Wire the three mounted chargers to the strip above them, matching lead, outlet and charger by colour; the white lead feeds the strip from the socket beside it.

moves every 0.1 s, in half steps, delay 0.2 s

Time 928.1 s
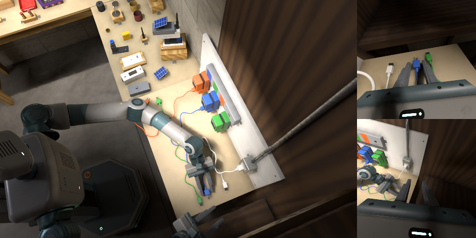C569 R521743249564564542554501416039e448733149 L519817273524566429405500468039e433781370

hold
hold
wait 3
L495480504
L494462505
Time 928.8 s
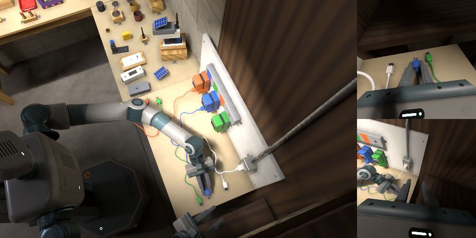C569 R521743249564564542554501416039e448733149 L519817273524566429405500468024e433781370

L490438508
L481424506498496499500
L457414502498488499500
L433412498498478499500
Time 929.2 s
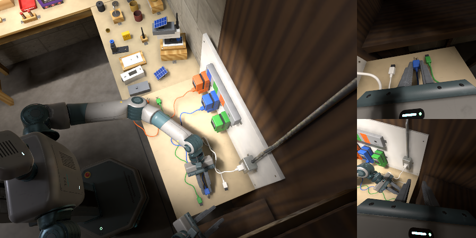C569 R521743249564564542554501416039e448733149 L518809274525566429406500467024e433777373

L435398499500470500500
L453386502499464502500
L485372507499464502500
L512368511499464502500
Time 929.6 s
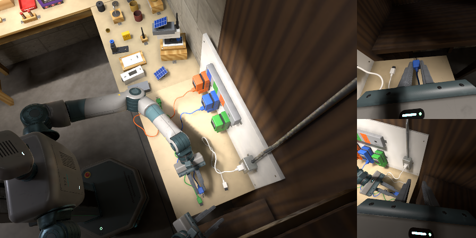C569 R521743249564564542555501416039e448733149 L508793274536566434412501453024e432771382

L530366513500466500500
L536366518500466500500
L535366526499464497500
L532370539499462497500
